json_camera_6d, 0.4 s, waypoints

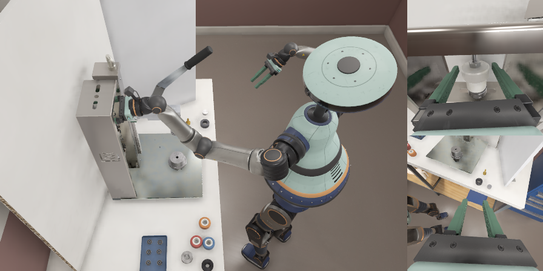R 253 -259 1739, -67 61 42, -36 -76 54, 36. L -390 -80 1251, -99 13 4, -8 -84 54, 80. Camera 2372, 2 -58 -81
{"right": {"position": [0.253, -0.259, 1.739], "rotation": [-0.655, -0.209, -0.726, -0.356, -0.762, 0.541], "gripper": 0.036}, "left": {"position": [-0.390, -0.080, 1.251], "rotation": [-0.103, -0.529, -0.843, -0.084, -0.839, 0.537], "gripper": 0.080}}

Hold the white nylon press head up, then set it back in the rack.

{"right": {"position": [0.253, -0.259, 1.739], "rotation": [-0.655, -0.209, -0.726, -0.357, -0.762, 0.541], "gripper": 0.036}, "left": {"position": [-0.266, -0.076, 1.263], "rotation": [-0.131, -0.524, -0.842, -0.076, -0.841, 0.535], "gripper": 0.080}}
